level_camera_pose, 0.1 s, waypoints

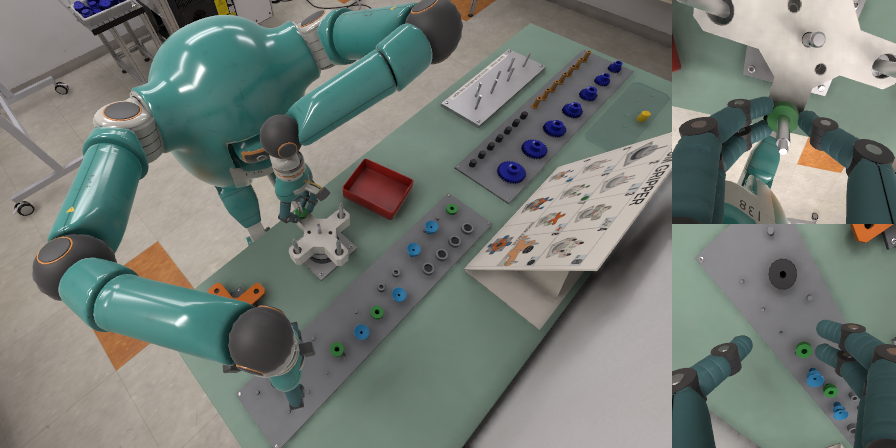R -102 626 76, 1 100 0, -22 0 98, 54, tips 0 -36 145, 12 35 146, -12 35 146. L -113 653 410, 0 100 0, -56 0 -83, 20, tips 0 20 145, 12 -17 147, -12 -18 147. Base. Camera 756, -4 87 50, 100 5 0
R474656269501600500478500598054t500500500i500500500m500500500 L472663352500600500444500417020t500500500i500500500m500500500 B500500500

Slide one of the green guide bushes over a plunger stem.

R475656269501600500478501598055 L472663352500600499444499417022t500502500i500498500m500498500
